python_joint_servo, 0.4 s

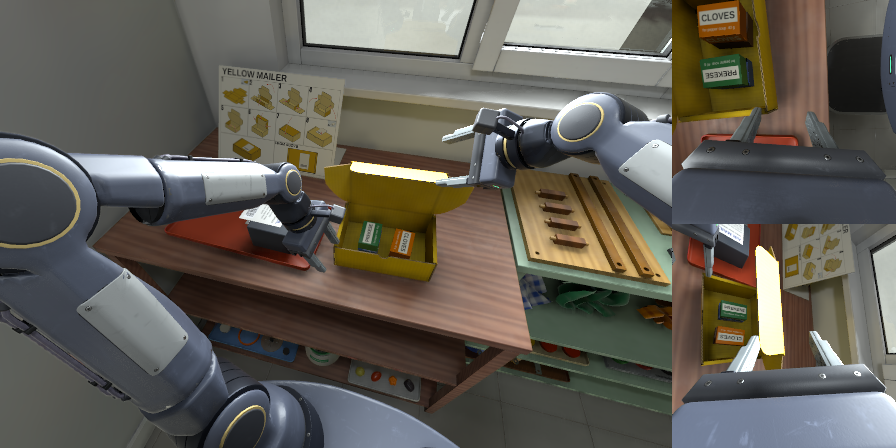R joints 10 17 39 88 -6 43 -87, 530 -33 285, 48 60 -65, 76 9 65, 72. L joints -12 9 -10 117 2 47 -97, 399 164 80, 15 -34 -93, -98 9 -19, 64. Torso joints 385. Base. Head 18 48. Camera 46 25 598, 64 21 -74, 32 -95 0
right.servo_j([0.181, 0.295, 0.685, 1.540, -0.107, 0.751, -1.520])
right.gripper.move(0.072)
left.servo_j([-0.216, 0.150, -0.178, 2.034, 0.027, 0.812, -1.694])
left.gripper.move(0.064)
torso.move(0.385)
base.move(0.000, 0.000, 0.000)
head.move(0.322, 0.836)

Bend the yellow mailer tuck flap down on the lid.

right.servo_j([-0.121, 0.652, 0.557, 0.919, -0.264, 1.405, -1.230])
left.servo_j([-0.217, 0.158, -0.179, 2.032, 0.024, 0.818, -1.689])
head.move(0.319, 0.836)
